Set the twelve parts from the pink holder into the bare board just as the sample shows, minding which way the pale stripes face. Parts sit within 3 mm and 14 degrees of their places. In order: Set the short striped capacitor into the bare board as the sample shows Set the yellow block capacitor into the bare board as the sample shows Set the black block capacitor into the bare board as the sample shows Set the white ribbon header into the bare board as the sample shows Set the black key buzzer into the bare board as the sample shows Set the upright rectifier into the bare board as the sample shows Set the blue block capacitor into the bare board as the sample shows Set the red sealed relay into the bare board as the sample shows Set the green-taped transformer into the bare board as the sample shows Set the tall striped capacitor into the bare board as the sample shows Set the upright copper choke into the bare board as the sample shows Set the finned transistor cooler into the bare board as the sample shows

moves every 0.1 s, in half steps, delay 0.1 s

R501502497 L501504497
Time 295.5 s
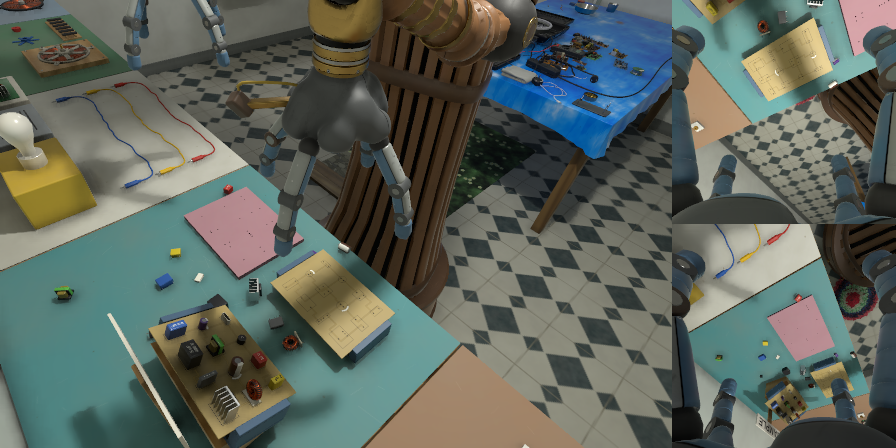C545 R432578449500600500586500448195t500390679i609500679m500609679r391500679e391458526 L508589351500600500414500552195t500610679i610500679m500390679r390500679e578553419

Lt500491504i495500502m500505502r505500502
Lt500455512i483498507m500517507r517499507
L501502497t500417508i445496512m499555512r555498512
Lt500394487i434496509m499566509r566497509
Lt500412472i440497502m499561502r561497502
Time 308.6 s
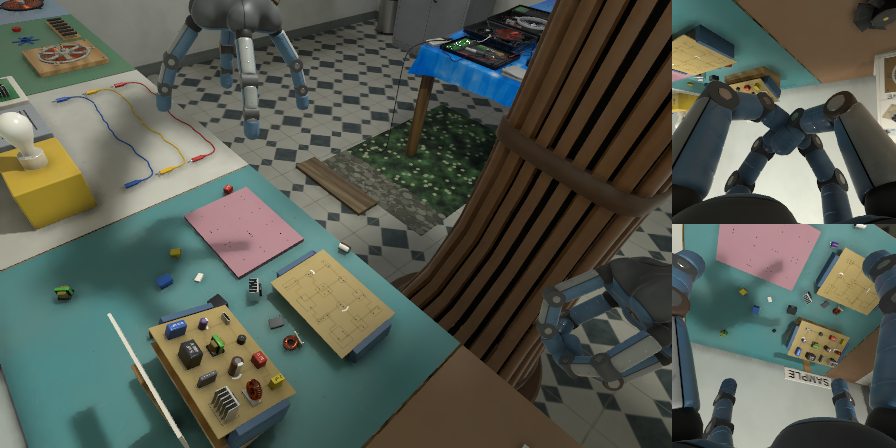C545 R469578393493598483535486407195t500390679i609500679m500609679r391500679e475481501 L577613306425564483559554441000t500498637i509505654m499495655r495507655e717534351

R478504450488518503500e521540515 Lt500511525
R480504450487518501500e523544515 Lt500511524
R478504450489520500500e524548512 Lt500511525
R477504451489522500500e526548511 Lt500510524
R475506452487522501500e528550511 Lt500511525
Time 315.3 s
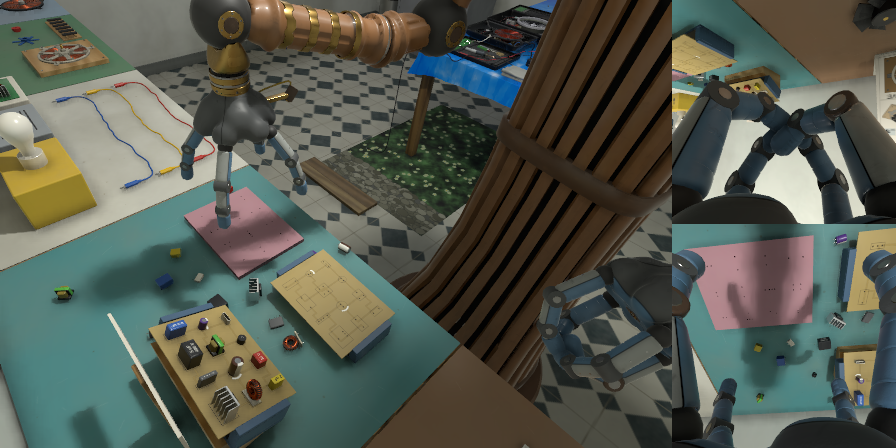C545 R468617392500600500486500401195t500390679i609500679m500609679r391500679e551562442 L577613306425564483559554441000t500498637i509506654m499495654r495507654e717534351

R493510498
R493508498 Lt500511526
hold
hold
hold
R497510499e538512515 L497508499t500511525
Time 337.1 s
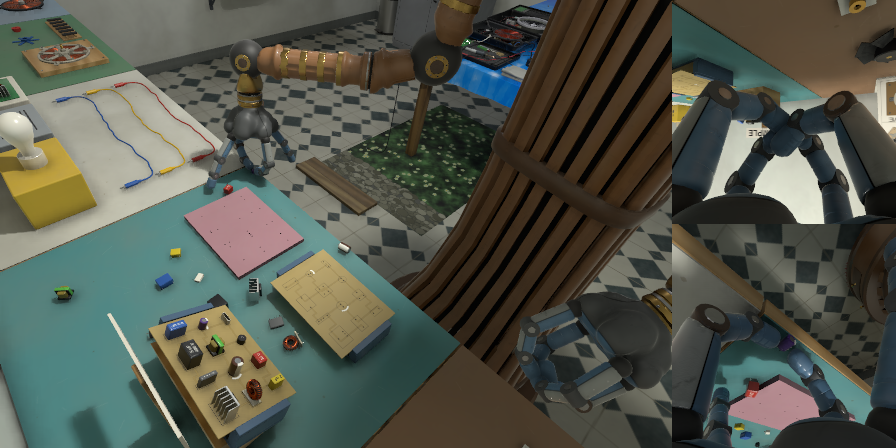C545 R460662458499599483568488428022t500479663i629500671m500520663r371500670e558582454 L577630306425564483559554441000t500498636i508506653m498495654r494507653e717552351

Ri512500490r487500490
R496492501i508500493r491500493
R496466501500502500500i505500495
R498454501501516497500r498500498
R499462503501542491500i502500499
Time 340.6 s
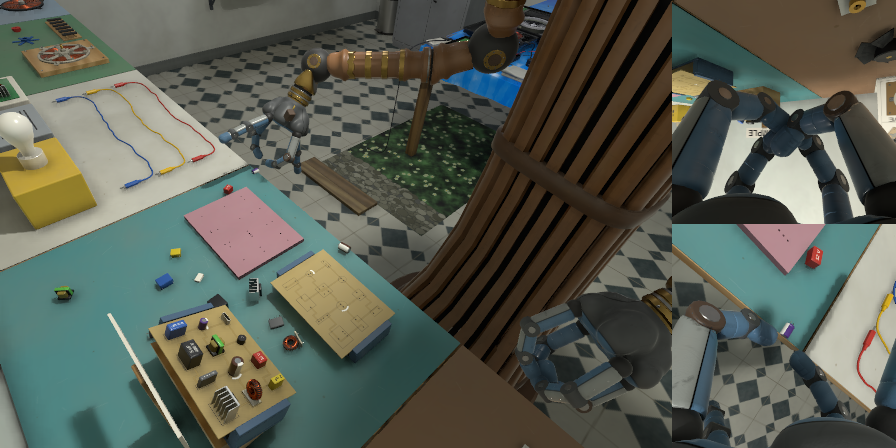C545 R465657461451574454432501574026t500477663i646500657m500523663r357500660e594581473 L577630306425564483559554441000t500498636i508506653m498495654r494507653e717552351

R501510504490500513500
hold
R498506501
hold
hold
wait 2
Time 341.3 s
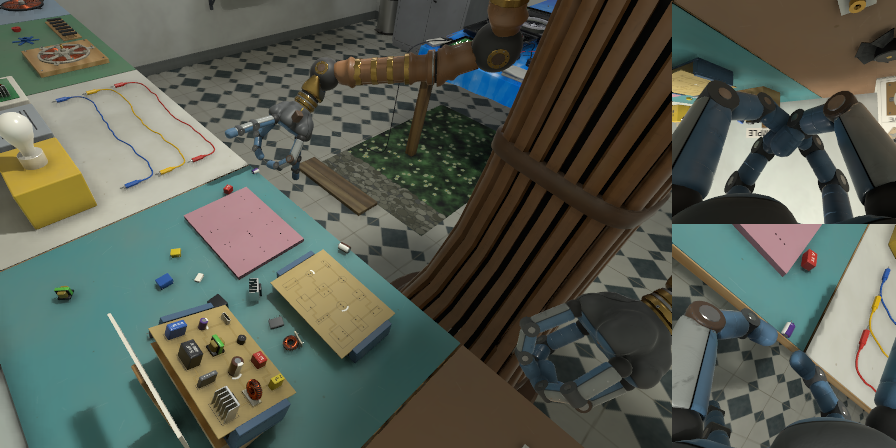C545 R466658462445567450433500574026t500477663i646500657m500523663r357500660e596580473 L577630306425564483559554441000t500498636i508506653m498495654r494507653e717552351

R500502500
hold
hold
Lt500511526
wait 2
R497508499493500509500 Lt500512526
R498512501484500519500
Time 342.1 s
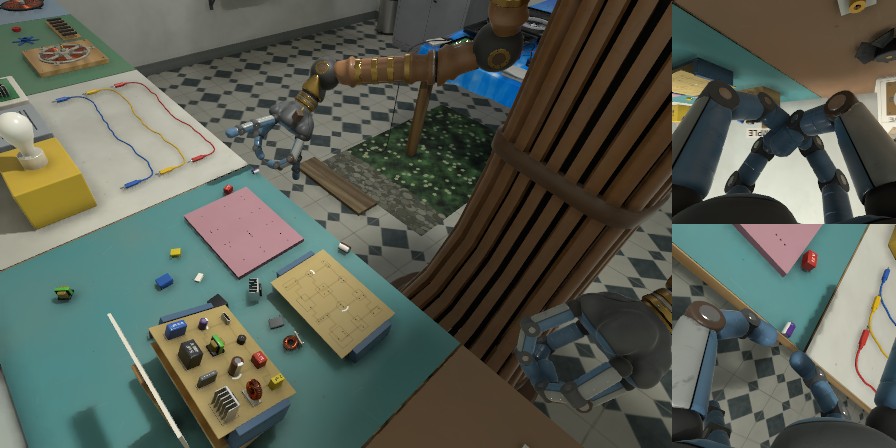C545 R466657461445566449432500574026t500477663i646500657m500523663r357500660e597580474 L577630306425564483559554441000t500497636i508506653m498495654r494507653e717552351

R497514503478500526500 Lt500512526
R497514503472500528500
R496516501471500531500
R494516502473500530500 Lt500511526
R494518502473500530500
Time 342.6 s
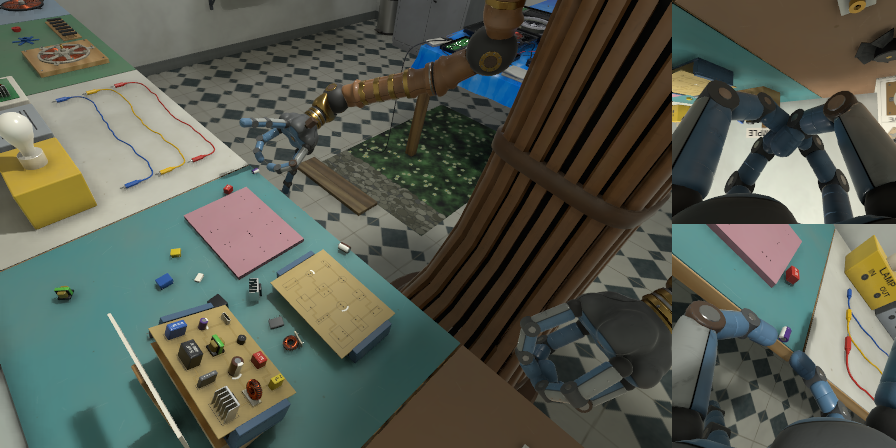C545 R465659461432536437432500573026t500477663i646500657m500523663r357500660e593581471 L577630306425564483559554441000t500498635i508506653m498495654r494507653e717552351

R495518504473500530500
R493516503476500527500
R491514499481500523500
R486514491487500516500
R478512483494498507500
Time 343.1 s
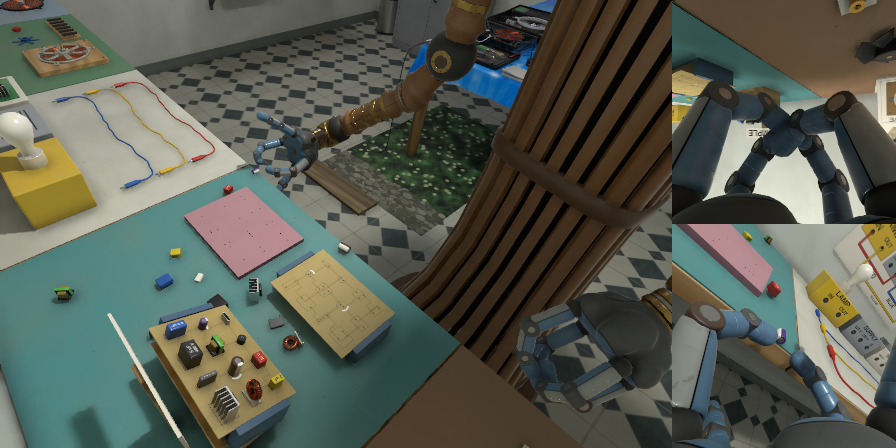C545 R464661461426502433433500574026t500477663i646500657m500523663r357500660e569583464 L577630306425564483559554441000t500498636i508506653m498495654r494507653e717552351

R482512486
hold
hold
hold
Lt500511526
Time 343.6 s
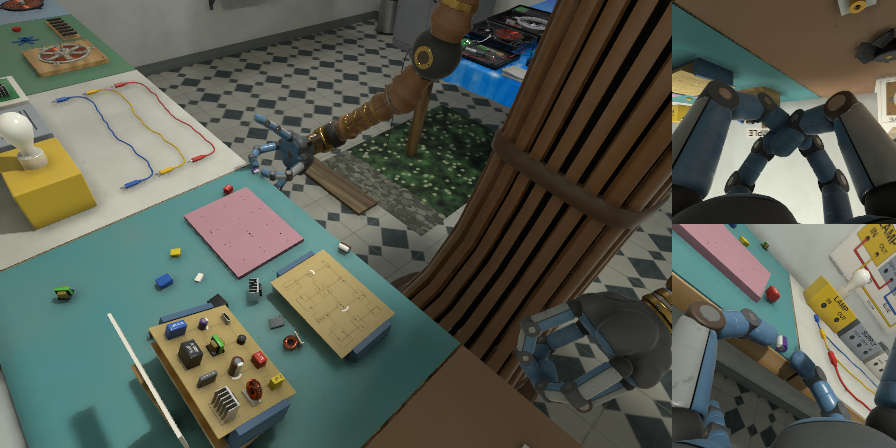C545 R462661459426500432432499574026t500477663i646500657m500523663r357500660e560582462 L577630306425564483559554441000t500497636i508506653m498495654r494507653e717552351

hold
hold
R496510501 Lt500512526
Lt500512527
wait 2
Rt500505500m500496500r497500497
Rm500495500 Lt500511526
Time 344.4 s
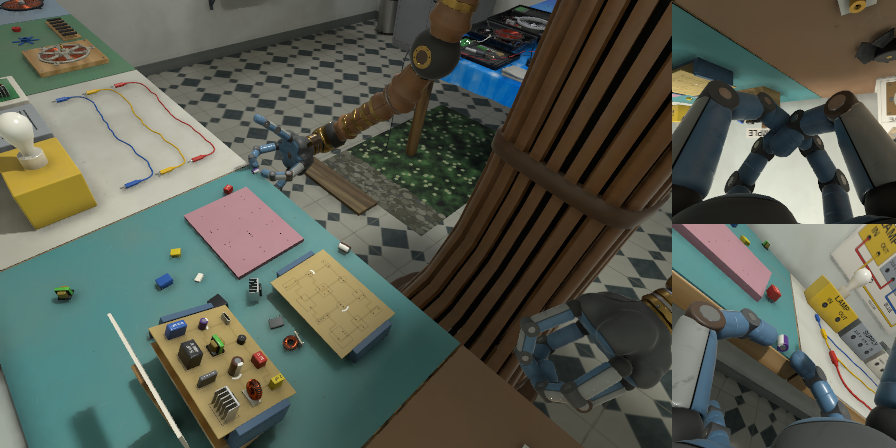C545 R461662459427500432432500573026t500477663i646500657m500523663r357500660e559582462 L577630306425564483559554441000t500497636i508506653m498495654r494507653e717552351

Rt500506500m500495500
Rt500506500m500494500r497500497
Rt500506500m500494500
Rt500506499m500494499
Rt500506499m500494499
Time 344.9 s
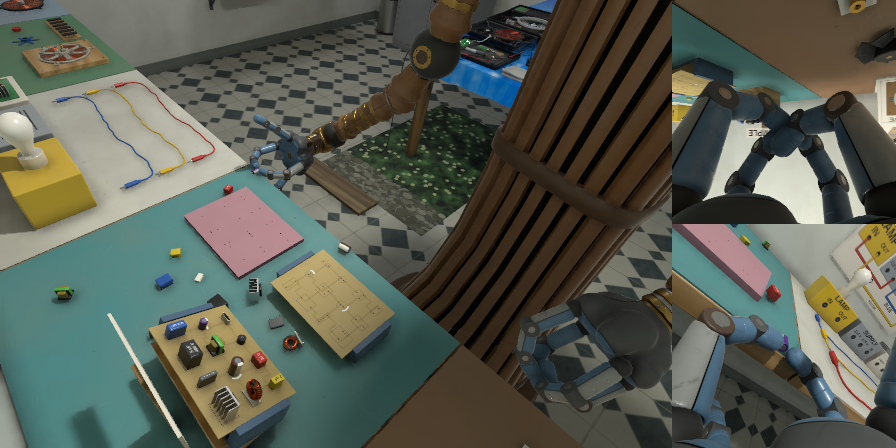C545 R461662459427500432432500573009t500486663i646500657m500515664r358500661e559582462 L577630306425564483559554441000t500498636i508506653m498495654r494507653e717552351

Rt500501499m500499499
Rt500502497i498500502m500495496r497500497
Rt500503496i493500506m500492493r501500500
Rt500505496i493500506m500491493r505500504
Ri492500506r506500505
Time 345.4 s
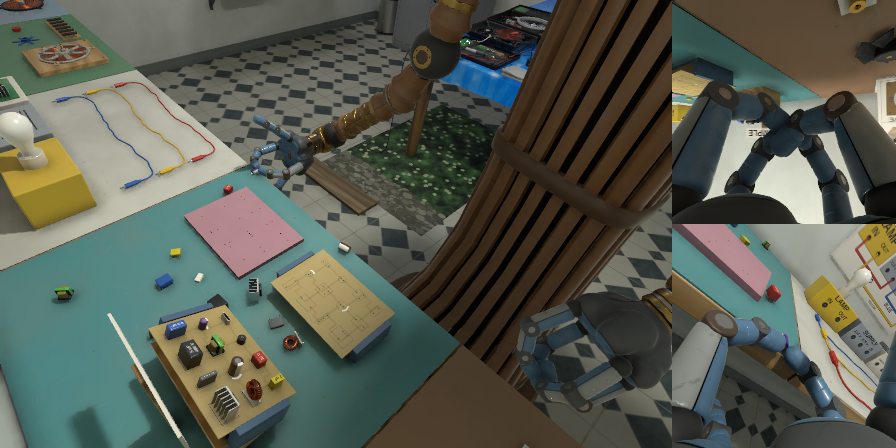C545 R461662459427500432432500573006t500488663i644500659m500513663r360500663e559582462 L577630306425564483559554441000t500497636i508506653m498495654r494507653e717552351

Ri492500506r505500504
Ri492500506r504500503
Ri492500505
R499506503i492500505r503500502 Lt500512527
R499498503i492500505
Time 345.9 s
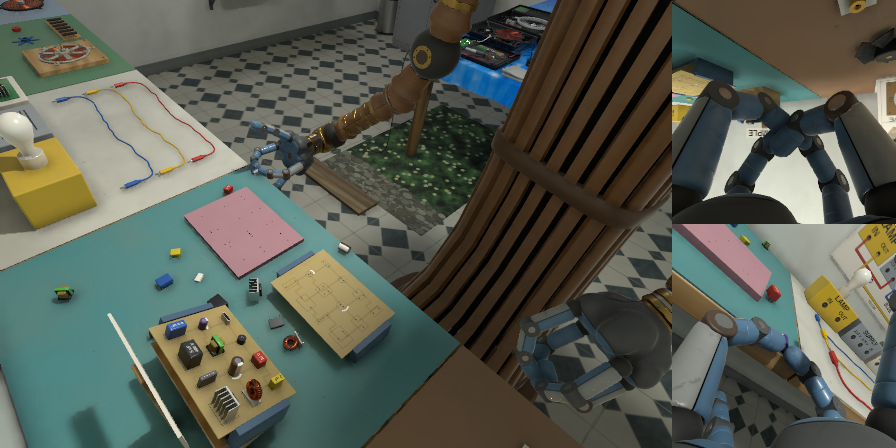C545 R461662459427500432432500573006t500488663i631500669m500513663r369500669e559582462 L577630306425564483559554441000t500497636i508506653m498495653r494507653e717552351

R499490503501500497500i492500505
R499480498506502493500i493500504r501500500
R500474494509502490500
R501472487513500484500r503500502 Lt500511526
R500476483519502477500i498500501r506500503e625486535
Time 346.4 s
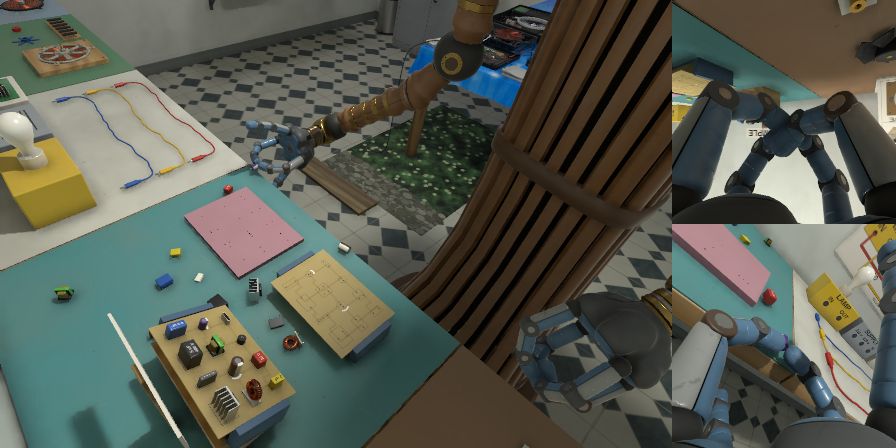C545 R462657459426507433432500574006t500488663i620500675m500513663r372500671e576583465 L577630306425564483559554441000t500497636i508506653m498495654r494507653e717552351

R500478478524502473500
R501476476527500470500
R501476474529500469500r504500502
R499478477530500471500r505500502
R499478477528498474500
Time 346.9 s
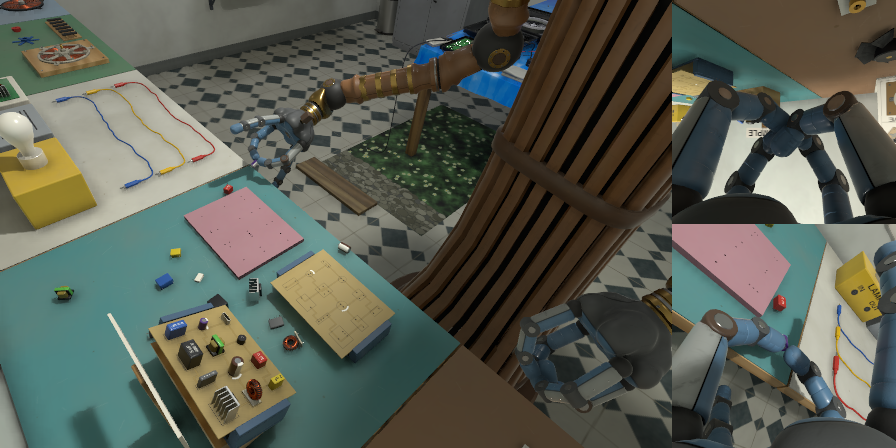C545 R463650453433542439432500574005t500488663i619500676m500513663r379500675e598579475 L577630306425564483559554441000t500498636i508506653m498495654r494507653e717552351

R498480473528496474500
R498484468531496475500r502500501
R499486464533494474500
R499488460535490474500
R500490457537488473500
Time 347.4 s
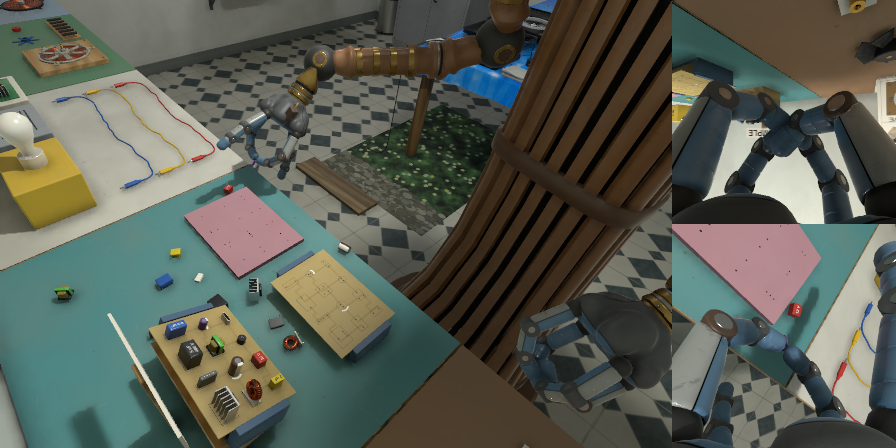C545 R464645445449572453429495570005t500488663i619500676m500513663r384500677e598579477 L577630306425564483559554441000t500497636i508506653m498495654r494507653e717552351

R500494451538486472500
R499494449538482472500
R502496444536478471500 Lt500512527
R504496438536474471500
R509498430536468471500
